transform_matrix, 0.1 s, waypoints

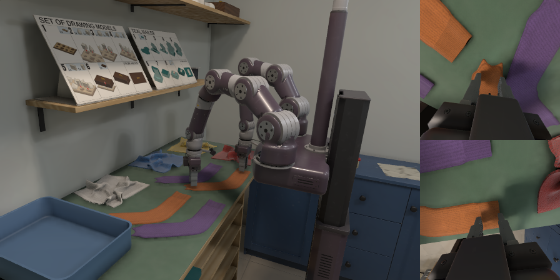R 284 -286 890, 1 0 -100, 0 -100 0, 36. L 437 -17 891, 0 0 -100, 55 -83 0, 40. Base. Camera -75 1094 1463, 35 -89 -29, -92 -38 5
right matrix: 1.000 0.000 0.006 0.284 0.000 -1.000 -0.003 -0.286 0.006 0.003 -1.000 0.890; gripper: 0.036
left matrix: 0.834 0.552 -0.002 0.437 0.552 -0.834 0.003 -0.017 0.000 -0.004 -1.000 0.891; gripper: 0.040
base: 0.000 0.000 0.000

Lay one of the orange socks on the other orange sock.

right matrix: 1.000 0.000 -0.001 0.283 0.000 -1.000 0.000 -0.283 -0.001 0.000 -1.000 0.883
left matrix: 0.841 0.541 -0.002 0.437 0.541 -0.841 0.004 -0.017 0.000 -0.005 -1.000 0.884
base: 0.001 0.001 0.001
